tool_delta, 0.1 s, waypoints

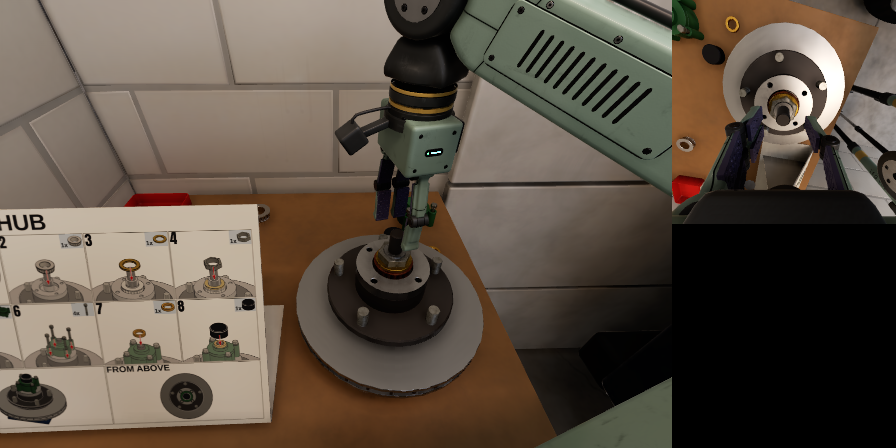R 84 262 315, 0 100 0, 25 0 -97, 54. Base. Camera 489, 0 64 76, 100 0 0

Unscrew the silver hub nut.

R500499510500500508500 B500500500
